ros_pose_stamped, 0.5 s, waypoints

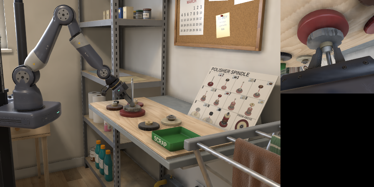R 578 157 913, 62 19 -76, -29 96 0, 32. Base. Camera 950 -1282 1277, -22 95 -21, 97 22 0
pose: {position: {x: 0.5776, y: 0.1570, z: 0.9126}, orientation: {x: -0.138, y: 0.927, z: 0.051, w: 0.344}}
gripper: {position: 0.0316}
base: {forward: 0.0000, left: 0.0000, turn_left: 0.000}

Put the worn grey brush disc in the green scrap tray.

pose: {position: {x: 0.5781, y: 0.1570, z: 0.9622}, orientation: {x: -0.138, y: 0.927, z: 0.050, w: 0.344}}
gripper: {position: 0.0237}
